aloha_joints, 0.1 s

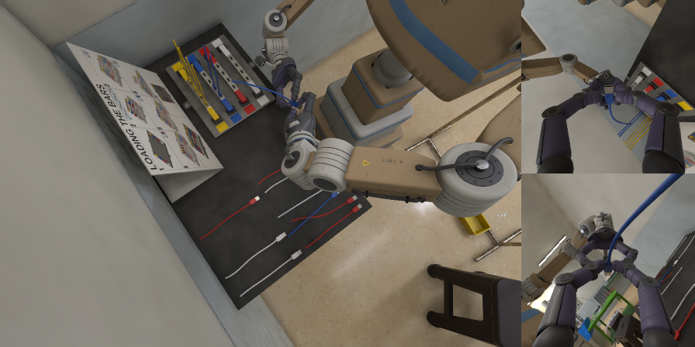R joints 18 8 -25 71 -50 36 154, 405 29 214, 27 89 36, 58 16 -80, 7, tips 0 -11 145, 0 12 146. L joints 90 22 -109 69 -36 59 16, 397 46 213, -40 -76 -51, 60 20 -78, 19, tips 0 18 130, 0 -17 131. Torso joints 533. Base. Camera 629 321 860, -11 -22 -97, -91 42 0
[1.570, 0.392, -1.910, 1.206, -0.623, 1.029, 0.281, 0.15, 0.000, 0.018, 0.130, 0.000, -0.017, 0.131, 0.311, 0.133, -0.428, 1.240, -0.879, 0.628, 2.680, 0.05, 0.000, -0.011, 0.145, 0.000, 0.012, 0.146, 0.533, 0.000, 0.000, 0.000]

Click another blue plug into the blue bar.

[1.574, 0.392, -1.913, 1.202, -0.624, 1.035, 0.279, 0.15, 0.000, 0.019, 0.130, 0.000, -0.017, 0.131, 0.307, 0.138, -0.426, 1.242, -0.881, 0.633, 2.679, 0.00, 0.000, 0.013, 0.131, 0.000, -0.023, 0.123, 0.533, 0.000, 0.000, 0.000]
